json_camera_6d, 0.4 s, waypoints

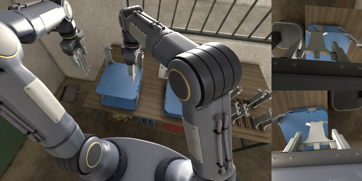R -13 -111 615, 0 55 84, -22 82 -53, 74. L -270 -159 644, 0 54 84, 22 -82 53, 74. Base. Camera 835, 0 -54 -84
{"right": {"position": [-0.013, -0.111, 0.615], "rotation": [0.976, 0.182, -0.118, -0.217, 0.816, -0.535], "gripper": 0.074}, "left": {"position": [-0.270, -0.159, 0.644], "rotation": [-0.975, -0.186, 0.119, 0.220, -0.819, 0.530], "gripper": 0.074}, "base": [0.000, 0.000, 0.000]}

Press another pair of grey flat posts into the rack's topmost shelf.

{"right": {"position": [0.015, -0.094, 0.683], "rotation": [0.976, 0.186, -0.117, -0.220, 0.817, -0.533], "gripper": 0.065}, "left": {"position": [-0.242, -0.141, 0.712], "rotation": [-0.973, -0.193, 0.128, 0.231, -0.815, 0.532], "gripper": 0.065}, "base": [0.000, 0.000, 0.000]}
